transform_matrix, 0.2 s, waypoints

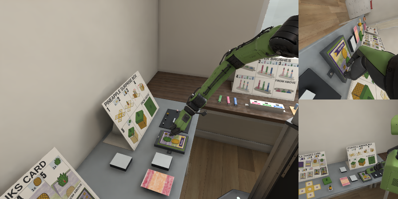R 301 -463 45, 39 -48 -79, 73 68 -5, 10, tips 14 29 124, 15 64 126, 6 44 69, -10 41 61. Camera 745 150 728, -38 -76 -53, -89 45 -2
matrix: -0.560 0.731 0.391 0.301 0.556 0.681 -0.476 -0.463 -0.614 -0.049 -0.788 0.045; gripper: 0.010; thumb: 0.014 0.029 0.124; index: 0.015 0.064 0.126; middle: 0.006 0.044 0.069; ring: -0.010 0.041 0.061

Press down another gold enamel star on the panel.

matrix: -0.560 0.740 0.373 0.293 0.546 0.668 -0.506 -0.470 -0.623 -0.080 -0.778 0.037; gripper: 0.009; thumb: 0.014 0.030 0.124; middle: 0.006 0.043 0.073; ring: -0.010 0.040 0.065
